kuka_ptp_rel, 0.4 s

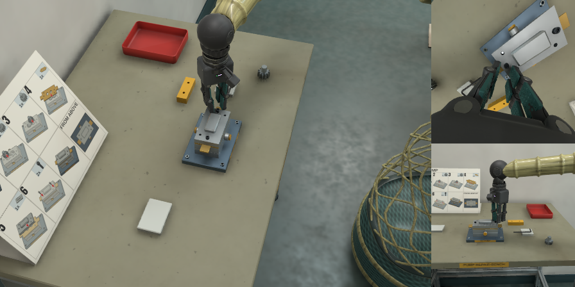R joints 113 19 69 79 114 82 -52, 845 10 98, 0 -1 -100, 96 29 0, 22. Torso joints 505. Camera 931 1039 1132, -5 -65 -76, -100 8 0

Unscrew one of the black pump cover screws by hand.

PTP_REL {A1 3.83, A2 -0.78, A3 -5.11, A4 2.68, A5 3.97, A6 -3.63, A7 44.43}
GRIP(14.1)
